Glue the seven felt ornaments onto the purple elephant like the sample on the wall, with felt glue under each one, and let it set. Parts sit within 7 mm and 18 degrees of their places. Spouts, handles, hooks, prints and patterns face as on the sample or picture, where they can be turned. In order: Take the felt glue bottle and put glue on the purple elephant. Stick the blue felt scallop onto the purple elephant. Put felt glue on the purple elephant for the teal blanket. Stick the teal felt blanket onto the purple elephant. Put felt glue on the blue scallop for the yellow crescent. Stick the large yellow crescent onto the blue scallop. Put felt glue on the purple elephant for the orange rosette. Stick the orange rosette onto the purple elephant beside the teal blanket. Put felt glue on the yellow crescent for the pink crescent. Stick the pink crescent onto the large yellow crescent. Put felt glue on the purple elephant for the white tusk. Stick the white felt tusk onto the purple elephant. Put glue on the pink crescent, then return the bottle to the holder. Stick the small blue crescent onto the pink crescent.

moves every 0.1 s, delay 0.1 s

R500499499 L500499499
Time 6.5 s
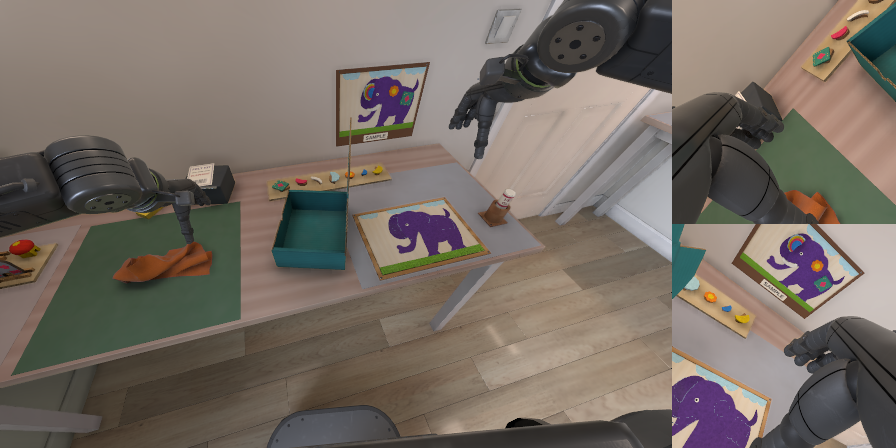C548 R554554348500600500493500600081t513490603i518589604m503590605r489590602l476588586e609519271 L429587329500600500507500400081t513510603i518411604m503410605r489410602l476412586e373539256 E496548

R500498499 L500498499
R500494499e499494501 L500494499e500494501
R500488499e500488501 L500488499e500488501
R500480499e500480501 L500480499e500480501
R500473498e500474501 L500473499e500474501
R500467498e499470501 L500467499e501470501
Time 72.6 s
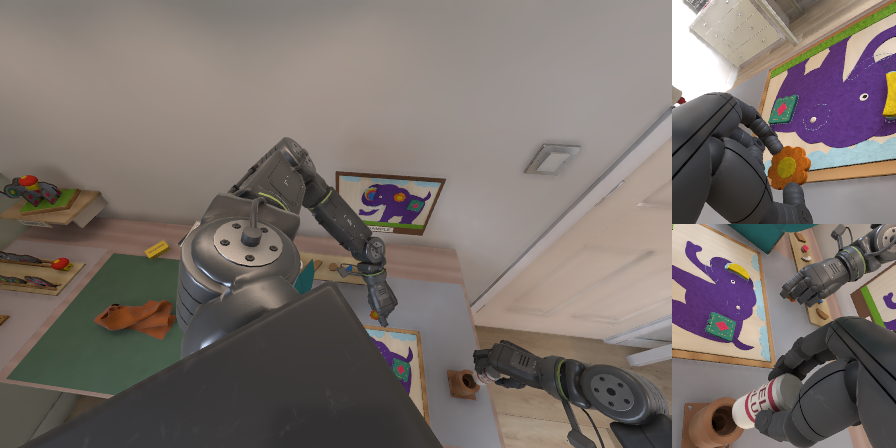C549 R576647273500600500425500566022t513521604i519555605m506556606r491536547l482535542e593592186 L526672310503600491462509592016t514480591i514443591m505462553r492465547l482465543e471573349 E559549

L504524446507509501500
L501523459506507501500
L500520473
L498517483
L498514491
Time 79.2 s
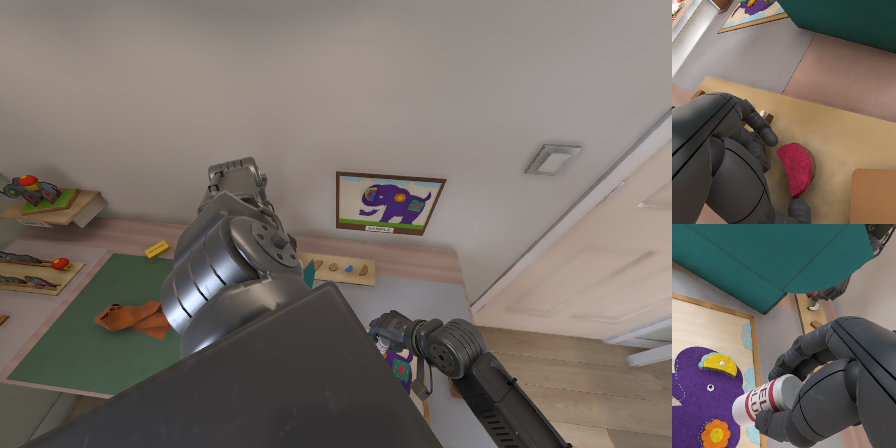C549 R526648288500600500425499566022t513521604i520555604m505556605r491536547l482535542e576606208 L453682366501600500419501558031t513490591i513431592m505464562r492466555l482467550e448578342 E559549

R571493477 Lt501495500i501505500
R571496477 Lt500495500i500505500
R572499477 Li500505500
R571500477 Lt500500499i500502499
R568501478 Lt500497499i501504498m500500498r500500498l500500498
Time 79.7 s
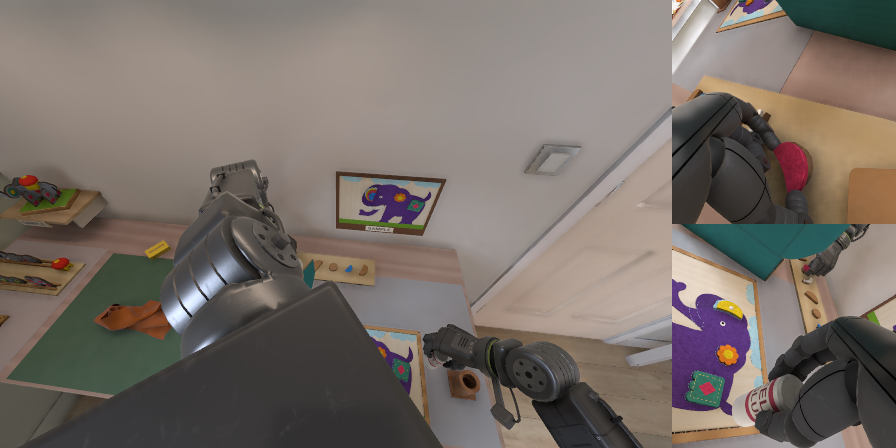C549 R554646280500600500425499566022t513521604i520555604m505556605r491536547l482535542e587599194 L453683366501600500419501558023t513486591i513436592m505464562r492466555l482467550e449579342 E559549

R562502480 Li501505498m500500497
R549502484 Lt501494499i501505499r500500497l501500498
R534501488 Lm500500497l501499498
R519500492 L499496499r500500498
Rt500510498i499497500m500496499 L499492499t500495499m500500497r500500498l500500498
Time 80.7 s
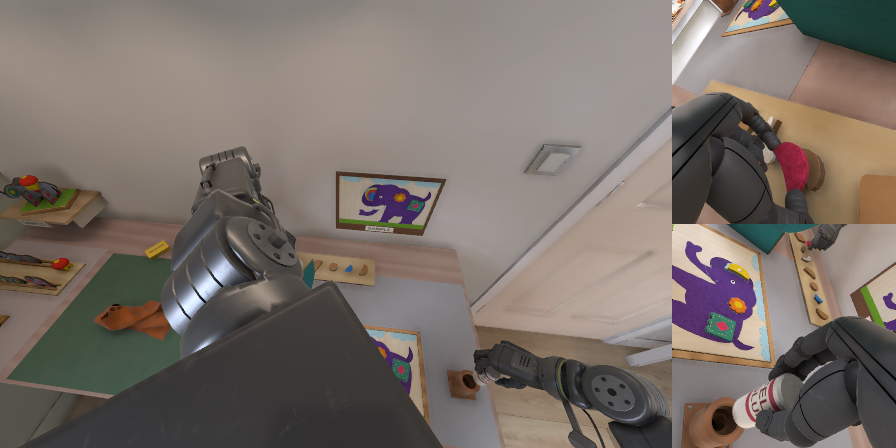C549 R577647273500600500425500566022t513521604i520555605m505556606r491536547l482535542e591595186 L452677366500600500419500558023t514485591i513437592m505464555r492467549l482467544e446573343 E559549

R500499499 Lm500499498r500499499l500499499
L500496499
hold
hold
Lr499499499l500499500
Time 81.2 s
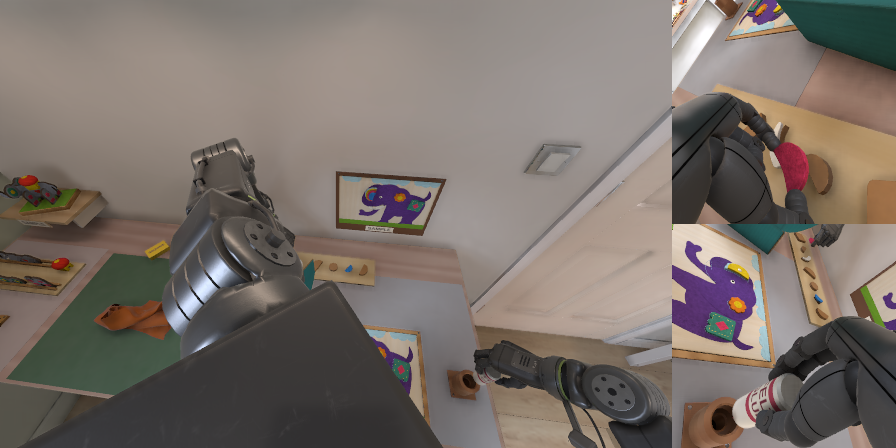C549 R577647273500600500425500566022t513521604i520555605m505556606r491536547l482535542e592594186 L452675366500600500419500558023t514485591i513437592m505463553r492466548l482466543e444569343 E559549

L500498498
L504494497
L510490495499502500500
L525485490498508501500
L540483484497514501500
L554484477496520501500
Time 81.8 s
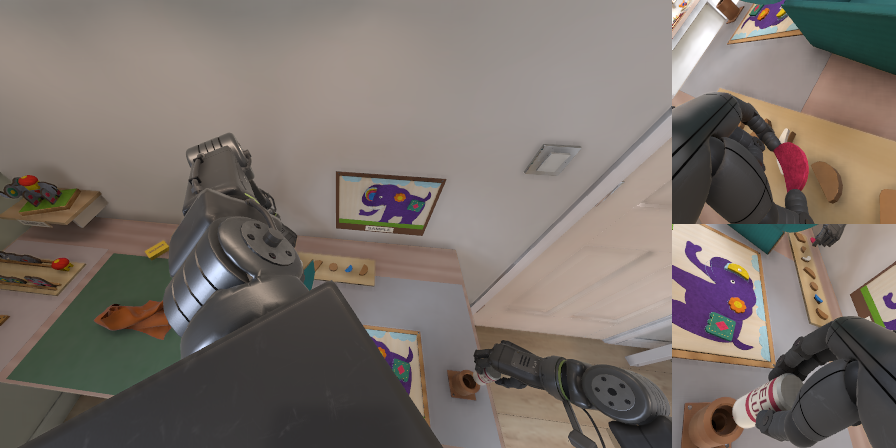C549 R577647273500600500425500566022t513521604i520555605m505556606r491536547l482535542e592594186 L454673366500600499419501559023t514485591i513437592m505463553r491465547l482465543e443566344 E559549

L562485472496523501500
L566488467496525502500
L566490463497526502500
L565492458497527501500
L562494454498527501500
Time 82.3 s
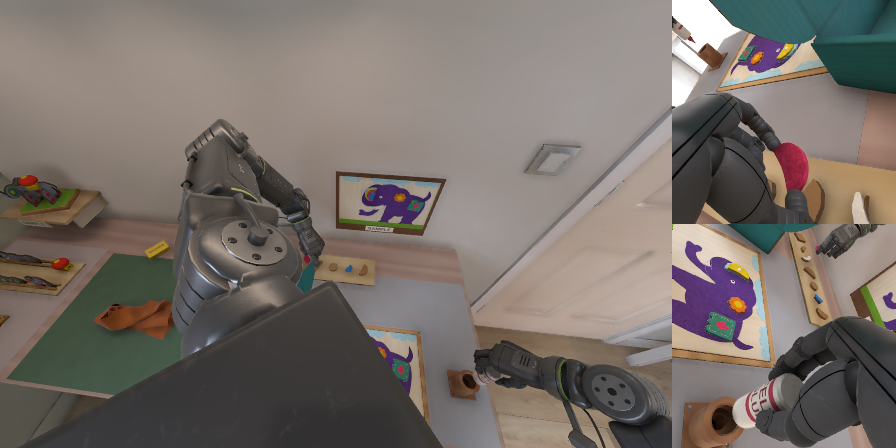C549 R577647273500600500425500566022t513521604i520555605m505556606r491536547l482535542e591594186 L478667354497600494441503581023t514485591i513437592m505463553r491465547l482465543e445563345 E559549

L559496449499526500500
L555498445500526500500
L549501440500526499500e542508508
L542503435501526499500
L532507431501526498500
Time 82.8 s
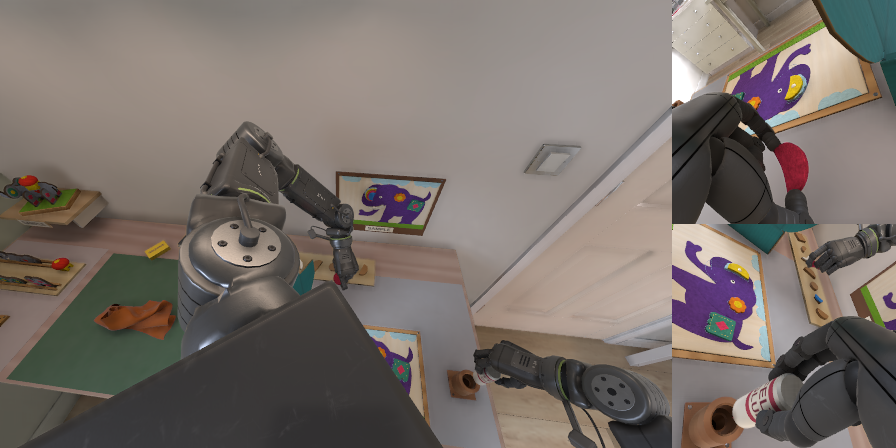C549 R577647273500600500425500566022t513521604i520555605m505556606r491536547l482535542e591594186 L501667335494600494474504596023t514485591i513437592m505463553r491465547l482465543e457566349 E559549

L522511428501526497500
L510516427501526496500e537521497
L499521429501526495500e534524494
L491524439501523495500e529525492
L488525451501519495500e522525491
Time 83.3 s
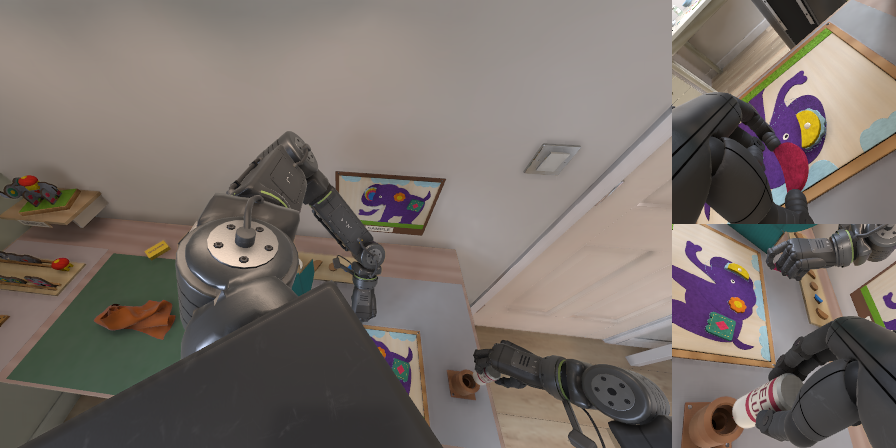C549 R576646273500600500425500566022t513521604i520555605m505556606r491536547l482535542e591594186 L510672308496600499509502600023t514485591i513437592m505463553r491465547l482465543e473571349 E559549

L488523467500512496500e512523491
L491520479500507498500e504521492
L494516489
L496513494
L498508497
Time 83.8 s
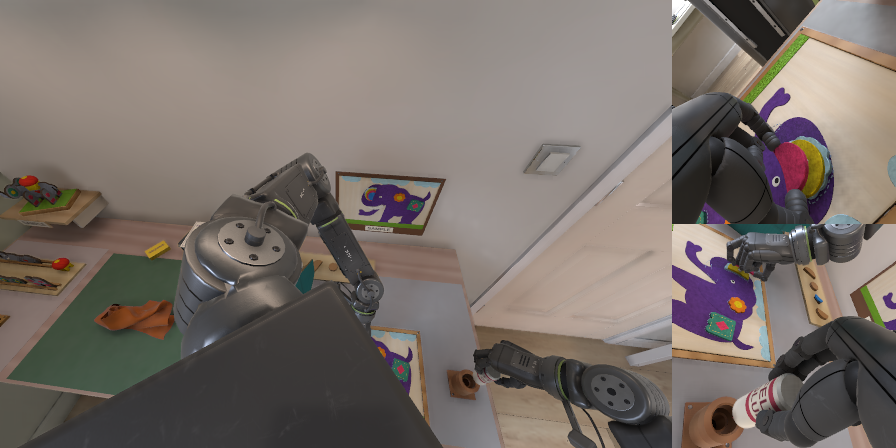C549 R576647273500600500425500566022t513521604i520555605m505556606r491536547l482535542e591594186 L506681295500600500527501596023t514485591i513437592m505463553r491465547l482465543e479580346 E559549

Lt500496500i501504499r500499500
Rt499508498i500495499 Lt500499500i500502500
L499499499t500501500i500499500r500501500
Lt500501500r500501500
L499498499t499502500i500498500
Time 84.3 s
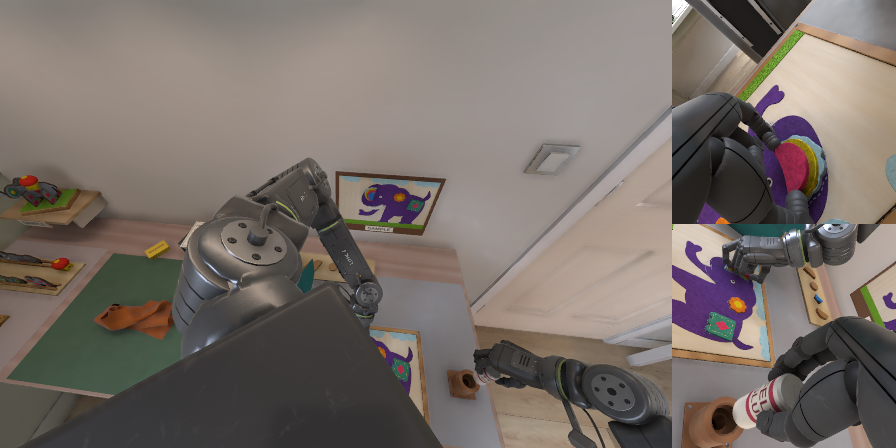C549 R576646273500600500425500566022t512521604i520555605m505556606r491536547l482535542e591594186 L506683294500600499527501596024t514486591i513436592m505463553r491464547l482465543e479582345 E559549

Lt499503500i500498500
Rt501509498i499497499 Lt499503500i500497500
Li499497500m500501502r500500501l500500501
Lm500500505l500502504
Li500499500m500501506r500501505l500501503
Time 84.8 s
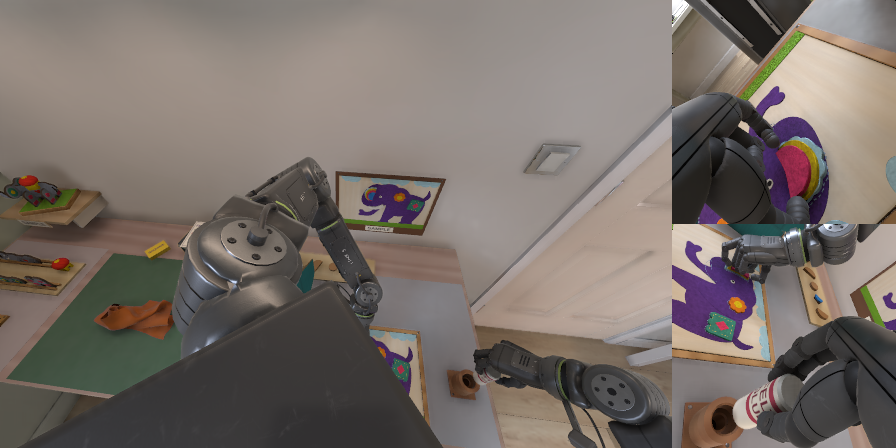C549 R576646273500600500425500566022t512521604i520555605m505556606r491536547l482535542e591594186 L506682294500600500527501596030t512490591i513433592m505463553r491465548l482465543e479582346 E559549

Lm500500505r500501504l501502504
L500499499m500500504l501501503
Rt502509498 L501494500m500500503r500500502
L502488501500499500500
L506481506501496501500r500500502l500500501
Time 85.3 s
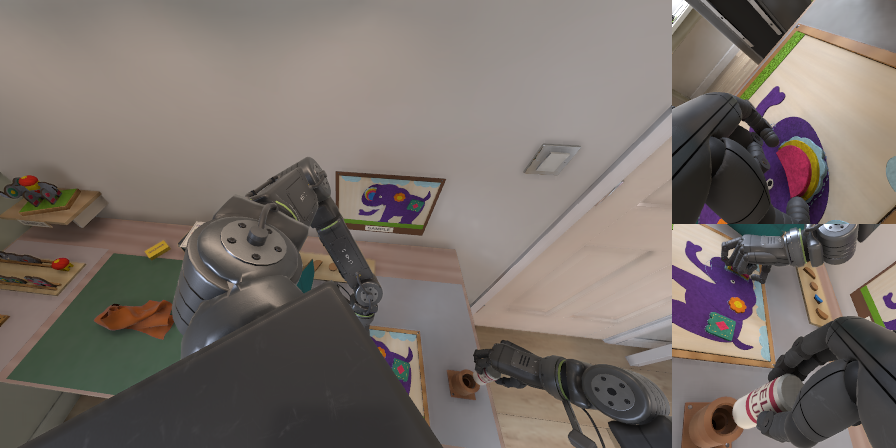C549 R576646273500600500425500566022t512521604i520555605m505556606r491536547l482535542e591594186 L506682294500600500527501596030t512490591i513432592m505463561r491466553l482467549e479581346 E559549

L510475511501491502500t500499500i500503500r500500502l500500501
L516473519501485503500t501493500i501508500r500500502
L519473525500480504500t501491500i501510500
L521476531500477504500t501495500i501505500
L521478534500476505500i500504500
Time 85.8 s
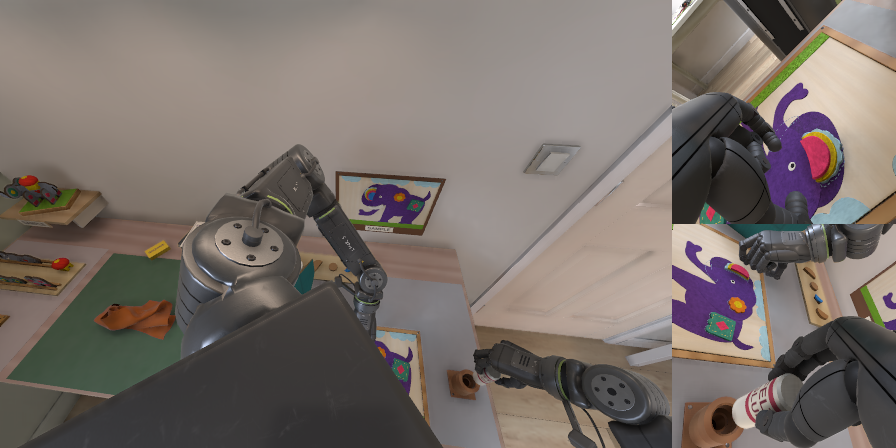C549 R576646273500600500425500566022t513521604i520555605m505556606r491536547l482535542e591594186 L510673300497600500514500599021t513485591i514439592m505464562r492466555l482467550e475575348 E559549

L518482537500475505500
L515484539499474505500t500500499
L511487541499474505500t500496499
L506489542499474505500t500499499i500502499
L501491542499475504500t501496499i501505498m500500498r500500498l501500498
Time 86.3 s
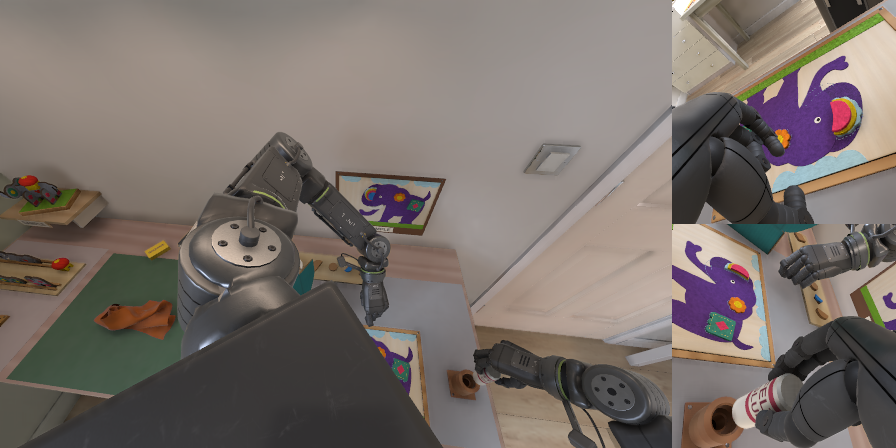C549 R576646273500600500425500566022t513521604i520555605m505556606r491536547l482535542e591594186 L517666314490600497480501598017t514482590i514442592m505464562r492466555l482467550e469570349 E559549

L496492541499475504500t501500500i500500499m500500501r500499500l501500500
L491494540498475504500t501499501i500498501m500500501r500500501l500500501
L487496539498475504500t500499501r500500501
L484497537498475504500
L480498535498474504500
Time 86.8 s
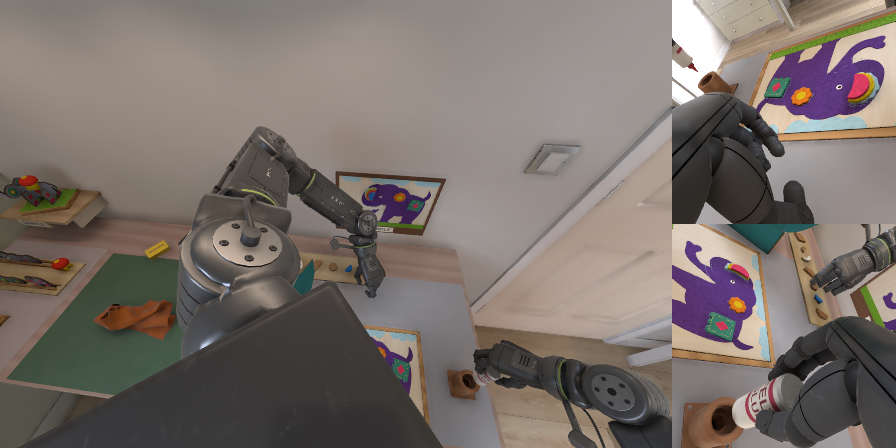C549 R576646273500600500425500566022t513521604i520555605m505556606r491536547l482535542e591594186 L516663330486599491448501585014t515479591i514443592m505464562r492466556l482467550e461568349 E559549

L477499533498474503500
L474500531497474503500
L472501529497475503500
R499499499 L471501527497475502500
R494499499 L470502524497475502500
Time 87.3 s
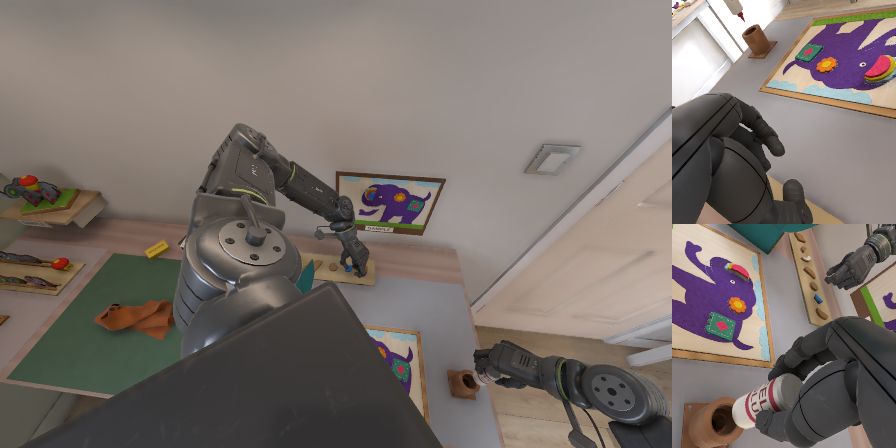C549 R577646273500600500425500566022t513521604i520555605m505556606r491536547l482535542e591594186 L507663344486597482422501562013t514478591i514442592m505464562r492466556l482467550e453566348 E559549

R485499500 L469503522497474502500
R469498501 L468503521497474502500
R454497503 L467503520497474502500
R441497504 L467503519497475501500
R432498505 L467504517496475501500
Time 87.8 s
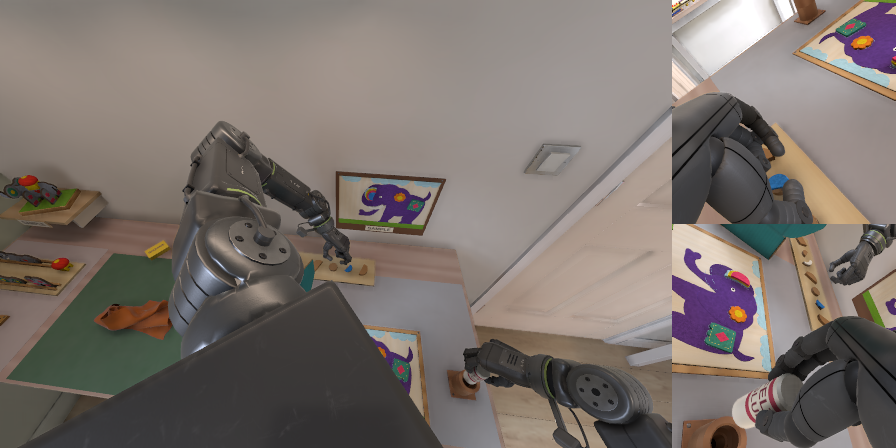C549 R571646273500600500425500566022t513521604i520555605m505556606r491536547l482535542e590596186 L496664352491596474406501535013t514478591i514442592m505464562r492466556l482467550e445563345 E559549

R427500506 L467504516496475500500
R426502506 L467505515496474500500
R425505506 L466505514497474500500
R426508506 L466505513497474500500
R426514505 L466505511497474500500
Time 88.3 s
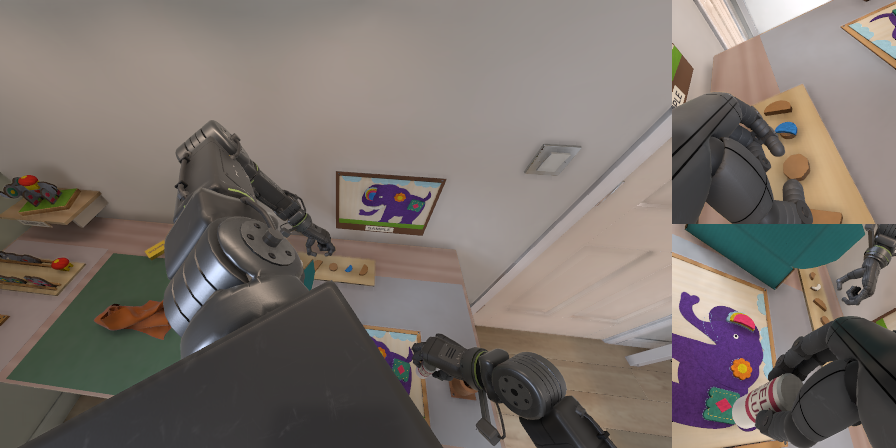C549 R542647276500600500425500566022t513521604i520555605m505556606r491536547l482535542e585602192 L483667359502594467400501497013t514478591i514442592m505464562r492466556l482467550e441562344 E559549

R429520505 L466506511497474500500
R436527504 L467507510497475500500
R446533504 L468508509497475499500
R461534502 L470509508497476499500
R475531501 L473510506497478499500
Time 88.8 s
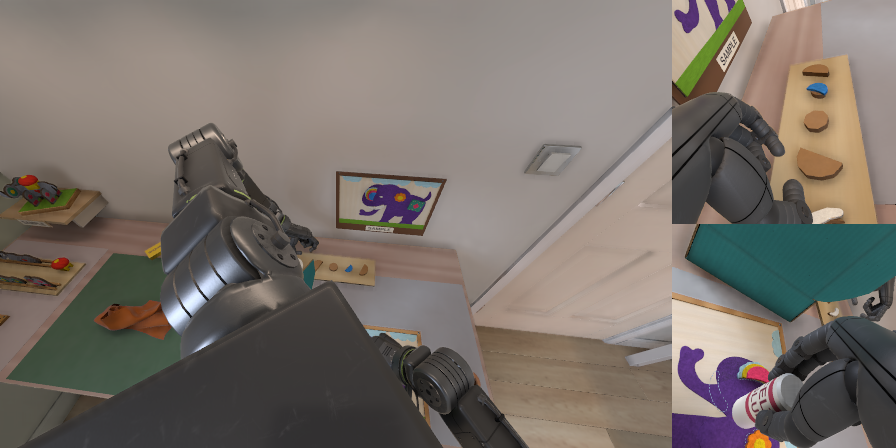C549 R516655279500600500425500566022t513521604i520555605m505556606r491536547l482535542e572612201 L471669364514593465407500463013t514478591i514442592m505464562r492466556l482467550e439563342 E559549

R487524499 L479510504498483499500
R494518499 L486509502499488499500
R498511499 L492506500
hold
hold
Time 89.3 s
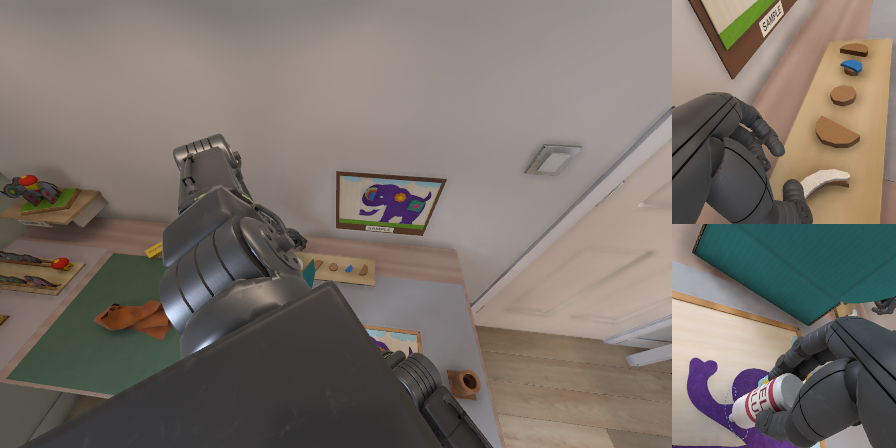C549 R509665279500600500425500566022t513521604i520555605m505556606r491536547l482535542e566616202 L463673366523591466418500443013t514478591i514442592m505464562r492466556l482467550e439566342 E559549

hold
hold
R501496498 L503501496
R503490498 L505504493
R508478498e512492502 L509510489
R516468497 L510515487
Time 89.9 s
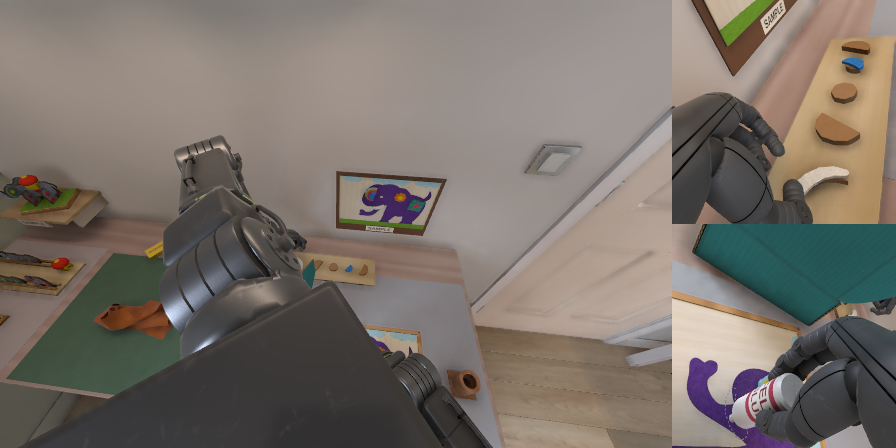C549 R509664279500600500425500566022t513521604i520555605m505556606r491536547l482535542e566616202 L463674365524591467418500443013t514478591i514442592m505464562r492466556l482467550e439567342 E559549

R530463496 L509518488e511516501
R544463494 L506518492t500497500i500503500
R555467494 L503515495t500495500i500505500
R562474493 L502512497i500505500
R566481493 Li501506500
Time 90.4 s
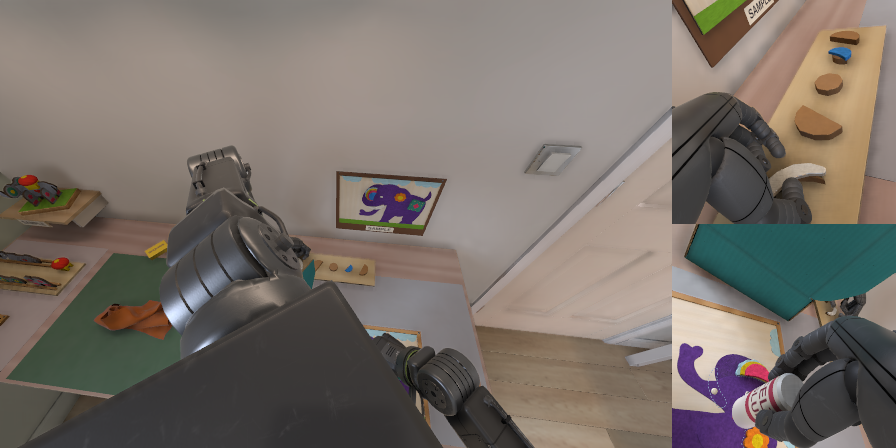C549 R521652278500600500425500566022t513521604i520555605m505556606r491536547l482535542e576609199 L466681362524591466418500443010t514476591i514445592m505464562r492466556l482467550e442572342 E559549

R568486492 L500504498i501506500
R569490492 L499501499t500499500i501506500
R569494492 Lt500498500i500506500
R570497492t499508498i499495498 Lt500501499i500501499
R569498492 Lt501498498i501503497m500500499r500500498l501500499
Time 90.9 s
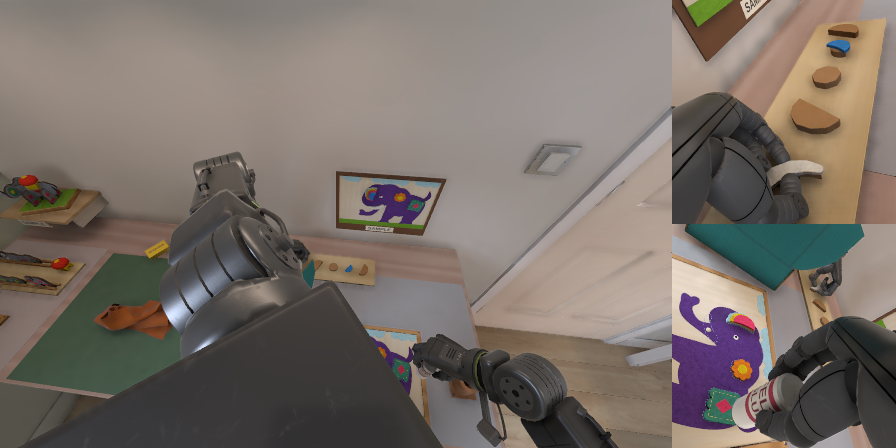C549 R548646276499600500425500566022t513521604i520555605m505556606r491536547l482535542e587600191 L466683362524591467418500443003t514473591i515452593m505464562r492466556l482467550e443575342 E559549

R565500492 Lt501496497i501504496m500500497l501500498
R558500493 Li501504498r500500497
R545501494 Lt500495498i500505498m500500497l501500498
R531501496t502509498i500496499m500495498 L499498499m500500497r500500498l501500498
R518500497 L499495499i501505498r500500498l500500498
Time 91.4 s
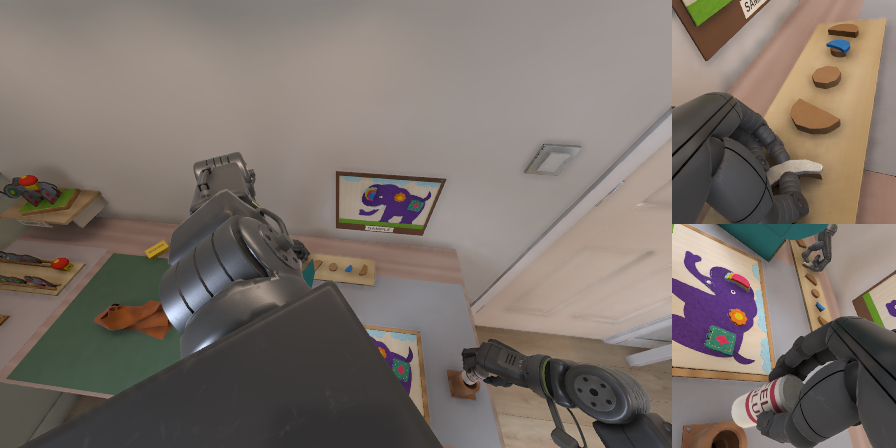C549 R572646273499600500425499566022t512521604i519554604m505556606r491536547l482535542e591595186 L466683362524591467418500443002t515473590i516453591m505464559r492466553l483467548e443575341 E559549

L500491499m500500497r500500498l500500498
L500486499
L500483499m500500497r500500498l500500498
L500481499
L500481499
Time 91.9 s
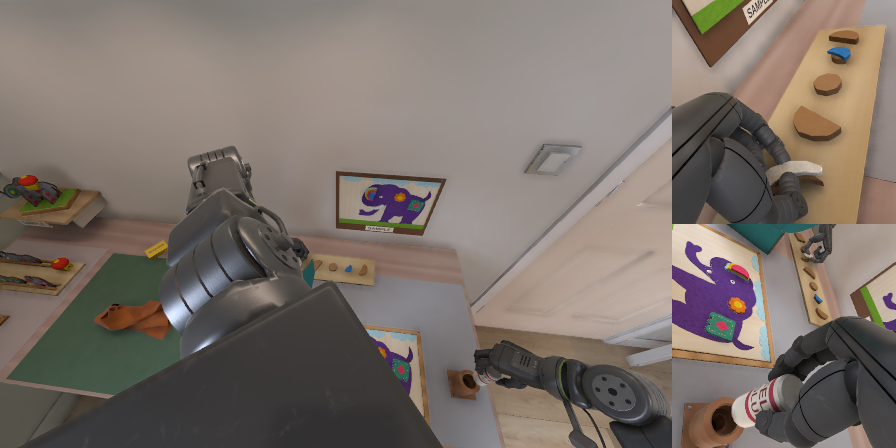C549 R577646273500600500425500566022t513521604i520555604m505556605r491536547l482535542e592594186 L466679362523591467418500442002t514473590i516454592m505464555r492466550l482467545e441571342 E559549

L500486499m500499499r500499498l500499499
hold
hold
hold
hold
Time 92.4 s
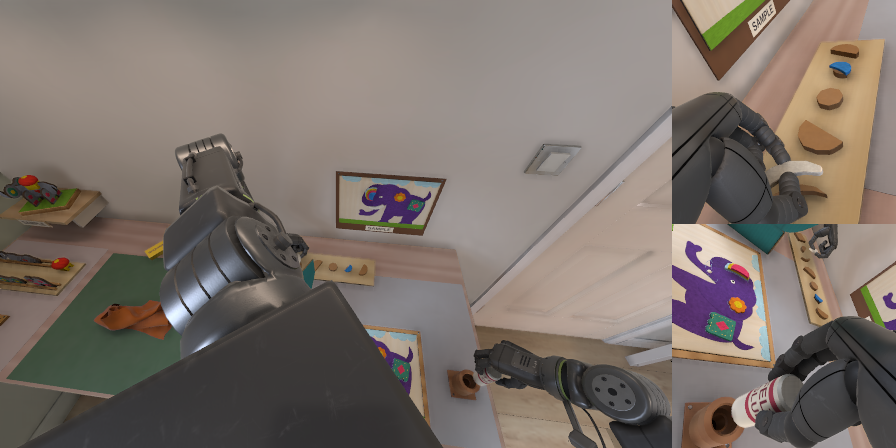C549 R577646273500600500425500566022t513521604i520555604m505556605r491536547l482535542e592594186 L466675362523591467418500443002t514473590i516454592m505463553r492466548l482466544e439566342 E559549

L503494499
L509489500500501500500t501496499r499499499l500499499
L522485500500507499500
L535483500500513499500
L549484498500520498500
L556485496500523498500
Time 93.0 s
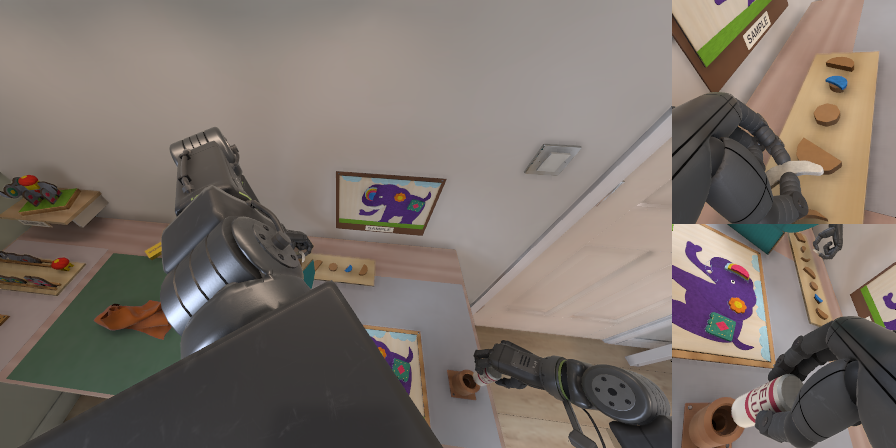C549 R577646273500600500425500566022t513521604i520555604m505556605r491536547l482535542e592594186 L471671362522591465415500447003t515473590i516454592m505463553r491465547l482465543e439563342 E559549

L560488492500525498500
L560490487500526499500
L558492481500526499500
L555493476500526499500
L551495469500526499500
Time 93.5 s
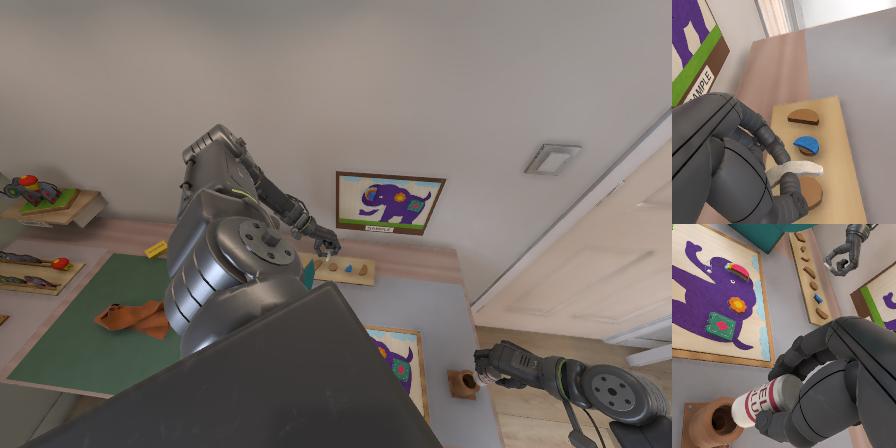C549 R577646273500600500425500566022t513521604i520555604m505556605r491536547l482535542e592594186 L494667359511591459403502478003t515473590i516454592m505463553r491465547l482465543e444565344 E559549

L548497464500527499500
L542498458500527499500
L536500454500526499500e530507507
L529501449500526500500
L523502447500526500500
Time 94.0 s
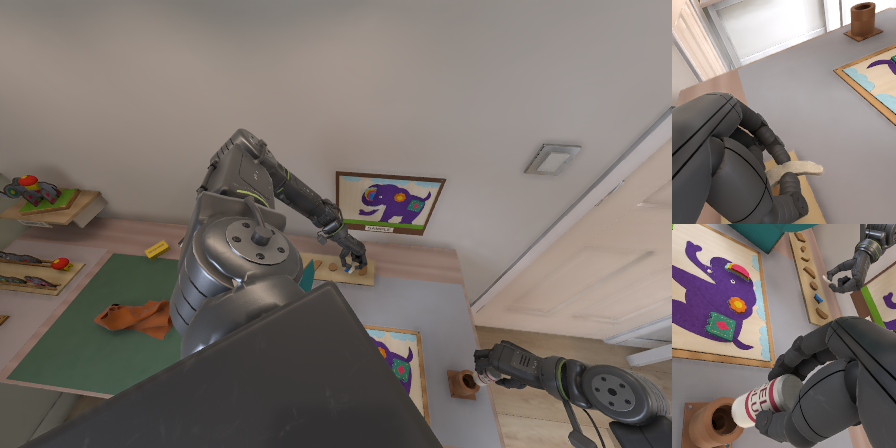C549 R577646273500600500425500566022t513521604i520555604m505556605r491536547l482535542e592594186 L510666347499590457401503510003t515473590i516454592m505463553r491465547l482465543e453568347 E559549

L517504445500526500500
L511505445500526500500
L506506444500526500500
L502506444500526500500
L499507445500526500500
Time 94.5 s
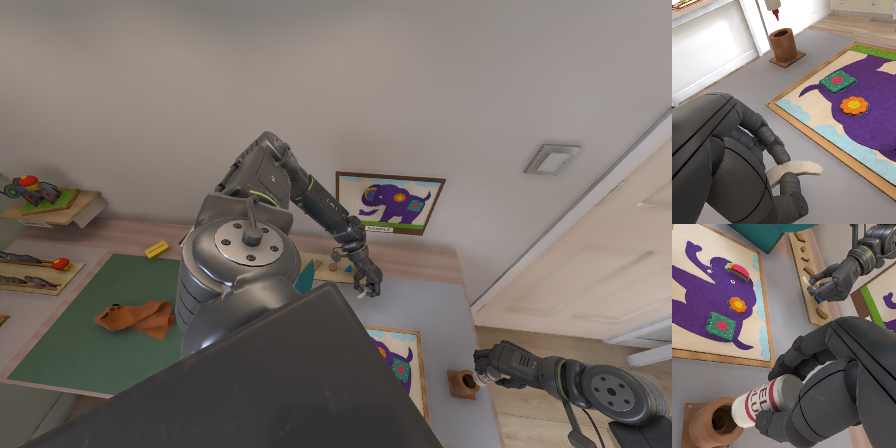C549 R576647273500600500425500566022t513521604i520555604m505556605r491536547l482535542e592594186 L518668324482590461412503547003t515473590i516454592m505463553r491465547l482465543e464570349 E559549

L496508446501526500500
L494510447501526500500
L491511448501526500500
L489512448501527500500e533514494
L487512450501526500500e531517492
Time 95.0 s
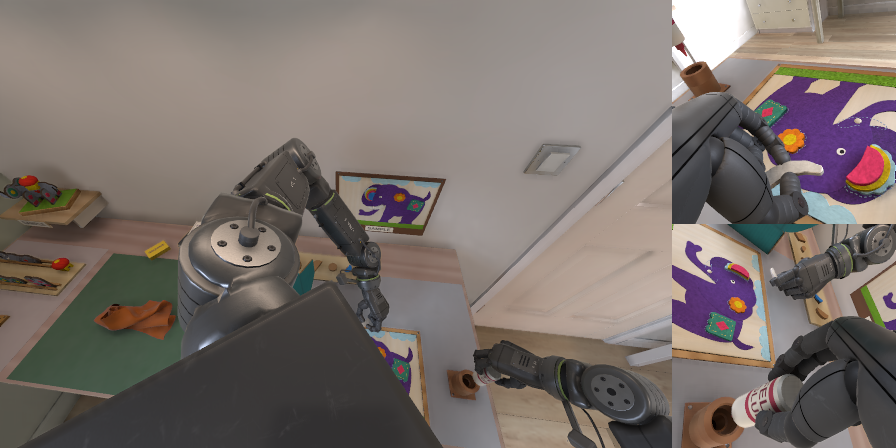C549 R576647273500600500425500566022t513521604i520555604m505556605r491536547l482535542e591594186 L516672304470591470434502575003t515473590i516454592m505463553r491465547l482465543e475574349 E559549

L486514451502526500500e530520489
L485516454502525500500e529522487
L486517459502523500500e526523486
L487517466501519499500
L490516475501513499500
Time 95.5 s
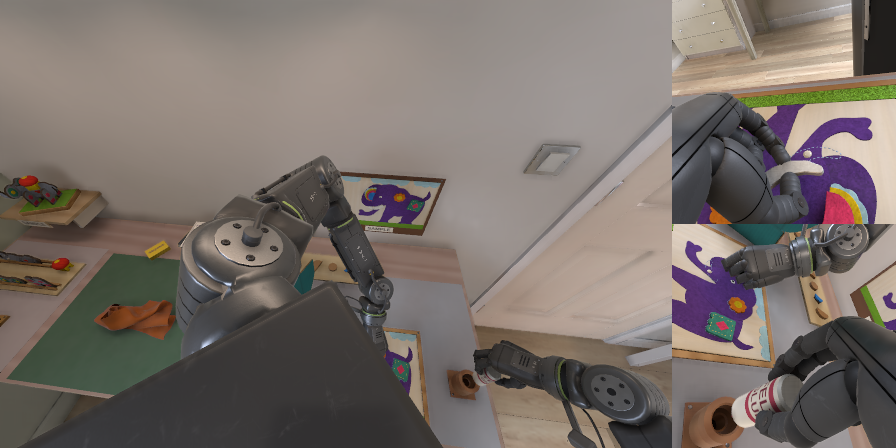C549 R576647273500600500425500566022t513521604i520555604m505556605r491536547l482535542e591594186 L511678286462591484463501593003t515473590i516454592m505463553r491465547l482465543e487581345 E559549

L492515483
L495513489
L496511493
L498507496500500500500
L499504498t501496499i501504498r500499500
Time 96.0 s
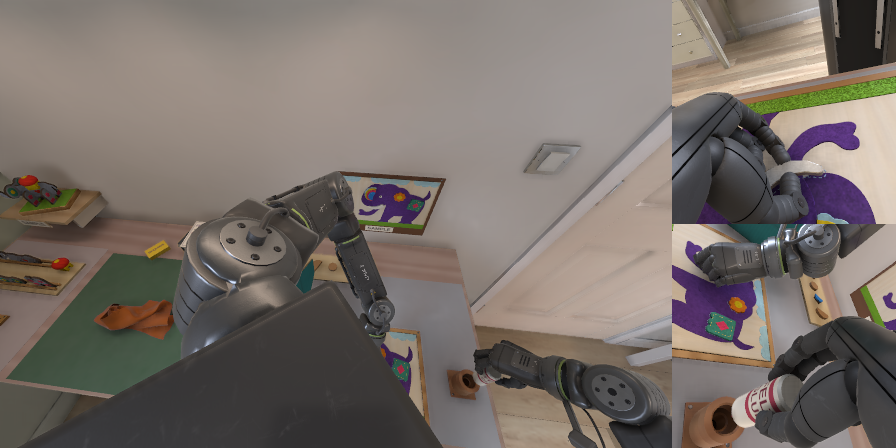C549 R576646273500600500425500566022t513521604i520555604m505556605r491536547l482535542e591594186 L508684279461591490474500597003t515473590i516454592m505463553r491465547l482465543e491587341 E559549

L500501499t500499500i500501500
Lt500501500i500499500r500501500
L500499500t500502500r500501500
L499498500t500502500i500498500
Lt500503500i500498500
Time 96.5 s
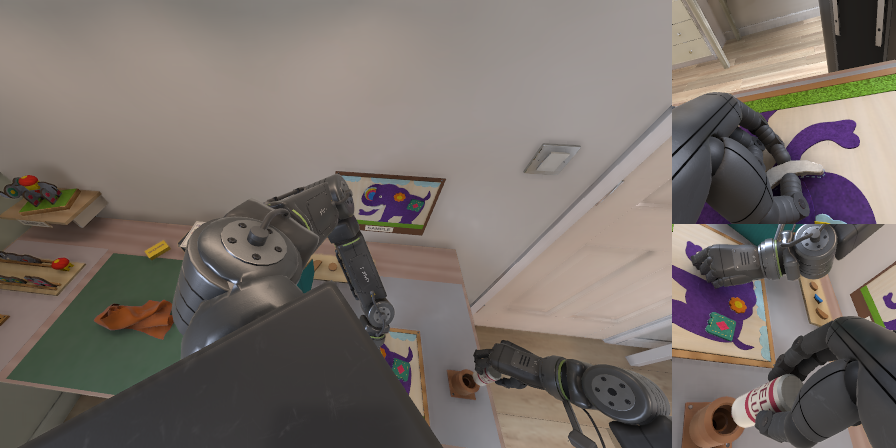C549 R576646273500600500425500566022t513521604i520555604m505556605r491536547l482535542e591594186 L508685279461591489474500597005t515474590i516452592m505463553r491465547l482465543e492588340 E559549

Lt500503500i500497500
Lt500501500i499495500m500501503r500500501l500501503
Lt500498500m500500505r500501505
Lm500500505r500501504l501501505
L500500499m500500505
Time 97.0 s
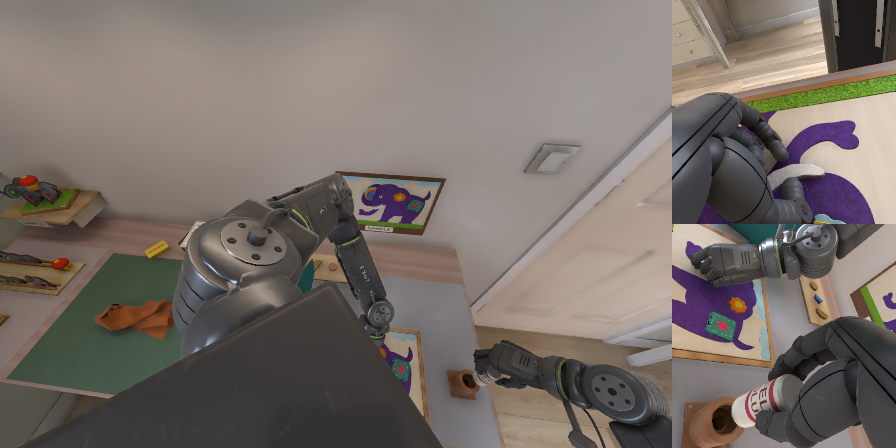C549 R576646273500600500425500566022t513521604i520555604m505556605r491536547l482535542e591594186 L508684279461591489474500597009t515477590i515447592m505463556r491466549l481466545e491587341 E559549

L500499499m500500504r500499503l500500502
L500494499m500500503l500500501
L500488501m500500502r500500503l500500501
L503478508500499499500
L506470517501497497500t499503500i499497499l500500501e479479515
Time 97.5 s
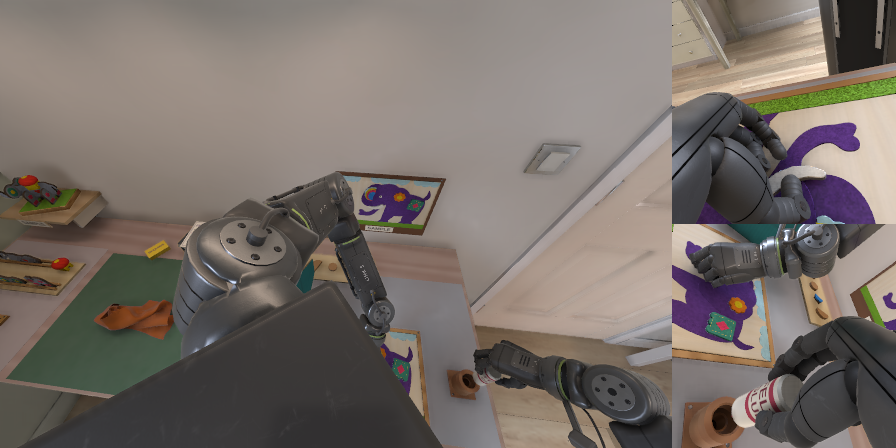C549 R576646273500600500425500566022t513521604i520555604m505556605r491536547l482535542e591594186 L508683279461591489474500597008t515475590i515446592m505463562r491466554l482466548e491586341 E559549

L510465532502495495500t499507501i499494499r500500501
R498499499 L512464546502492493500i499494500
R494499501 L513467557503491491500
R487499503 L512472564503489491500
R473498507 L510477568504488491500t500500499
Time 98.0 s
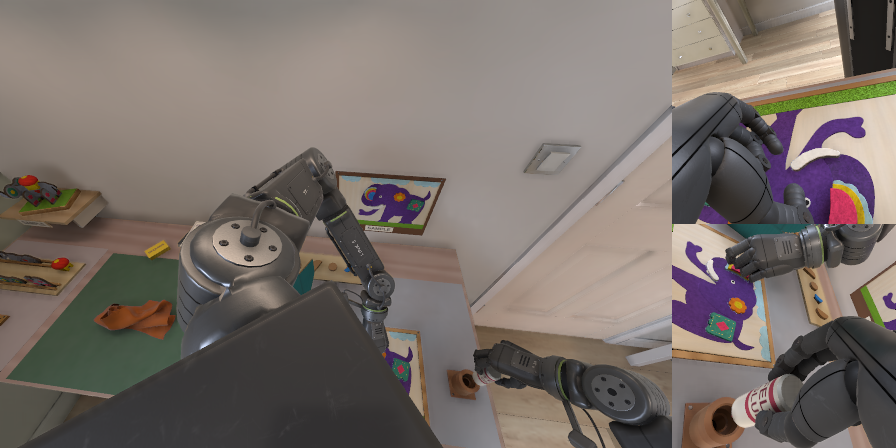C549 R576646273500600500425500566022t513521604i520555604m505556605r491536547l482535542e591594186 L512671291468594489467500594018t514482591i514440592m505463562r492466555l482466549e480576348 E559549

R460497511 L507482570504487491500
R447497515 L504487571505486491500
R438496518 L501491572505485491500
R433497520 L497495572506484491500
R432498520 L494497572506483491500
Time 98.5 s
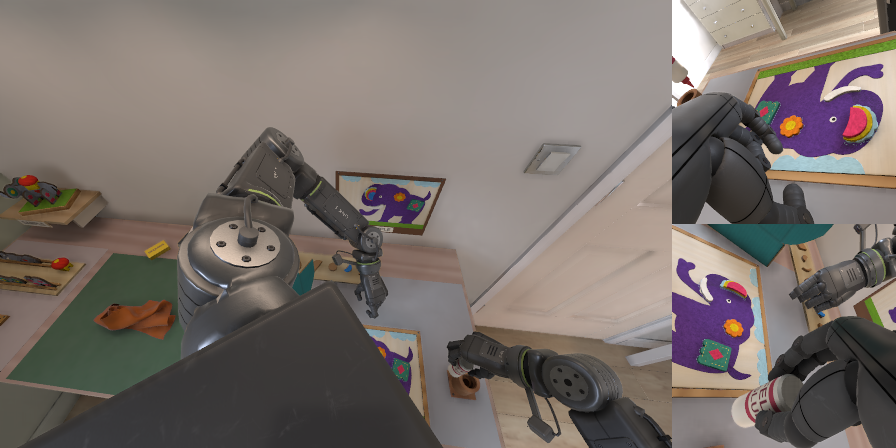C549 R561646278500600500425500566022t513521604i520555604m505556605r491536547l482535542e589597191 L515664319482598489451501587018t514481590i514440592m505463562r492466555l482466549e464568350 E559549

R431500520e481513533 L490502571507482492500
R431501519e478513535 L487505569507481492500
R431503519 L484511563507481493500
R432506519 L482516555507482494500
R433511519 L485518540506485495500
